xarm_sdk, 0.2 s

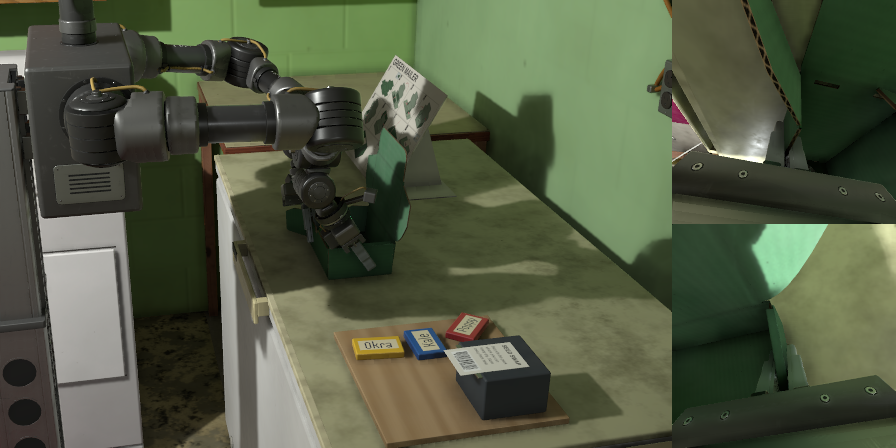R 588 -97 32, 55 -2 -84, -4 -100 0, 10. L 510 52 32, 1 -43 -90, 100 -4 3, 3. Base. Camera 43 -1754 870, 25 88 -40, 96 -27 1
right.set_servo_cartesian([587.6, -97.3, 32.0, 180.0, -33.1, -2.3])
right.set_gripper_position(78)
left.set_servo_cartesian([509.8, 51.8, 32.3, 177.8, 25.6, 86.7])
left.set_gripper_position(20)
base.move(0.0, 0.0, 0.0)

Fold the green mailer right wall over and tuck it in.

right.set_servo_cartesian([589.5, -98.8, 30.9, 180.0, -33.4, -2.7])
right.set_gripper_position(93)
left.set_servo_cartesian([510.2, 50.8, 29.8, 177.8, 25.4, 86.8])
left.set_gripper_position(25)
